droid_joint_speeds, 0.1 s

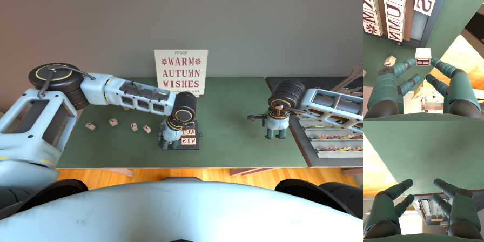R joints 112 81 -127 131 -110 95 -122, 342 -382 118, -4 -39 -92, 99 -12 1, 39, tips 18 -27 131, 19 27 131, -19 28 131, -19 -27 131. L joints 86 17 -102 114 91 -101 116, 297 73 104, -12 38 -92, -95 -30 1, 25, tips 18 20 131, 19 -22 131, -19 -12 129, -19 12 128. Torso joints 703. Base. Head 0 60. Camera 120 -2 586, 50 0 -87, 0 -100 0

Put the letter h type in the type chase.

[-0.02, -0.02, -0.01, 0.00, -0.01, -0.02, 0.02, 0.65, 0.000, 0.000, 0.000, 0.000, 0.000, 0.000, 0.000, 0.000, 0.000, 0.000, 0.000, 0.000, 0.03, -0.44, -0.22, -0.38, -0.15, 0.18, -0.53, 0.91, 0.000, 0.000, 0.000, 0.000, 0.000, 0.000, 0.000, -0.011, 0.000, 0.000, 0.000, 0.000, 0.008, 0.000, 0.000, 0.00, 0.00, 0.00]
